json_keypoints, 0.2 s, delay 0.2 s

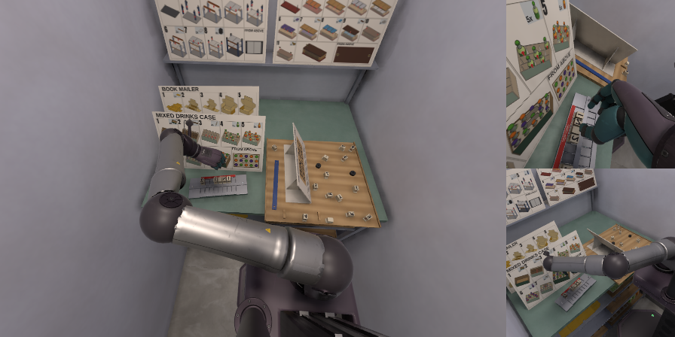R 469 345 161, 16 -1 -99, -2 -100 1, 19, tips 15 23 124, 15 70 125, 6 44 73, -10 41 65, -22 40 58. Base. Head 3 57. Camera 11 161 842, 54 2 -84, 5 -100 0
{"arm": {"points": [449.9, 346.3, 279.1, 469.8, 364.6, 160.6, 469.0, 325.8, 160.8], "thumb": [15.1, 23.2, 124.0], "index": [15.4, 70.2, 125.4], "middle": [6.3, 43.7, 72.9], "ring": [-9.7, 41.0, 64.9], "little": [-21.6, 39.8, 57.9]}, "base": [0.0, 0.0, 0.000], "head": [0.048, 1.001]}

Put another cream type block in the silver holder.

{"arm": {"points": [489.2, 228.7, 319.7, 509.0, 245.1, 200.9, 504.3, 206.6, 201.1], "thumb": [14.8, 23.7, 124.8], "index": [15.3, 69.9, 125.3], "middle": [6.2, 43.8, 73.4], "ring": [-9.7, 40.0, 65.9], "little": [-21.4, 39.8, 58.1]}, "base": [-0.1, 0.2, 0.000]}
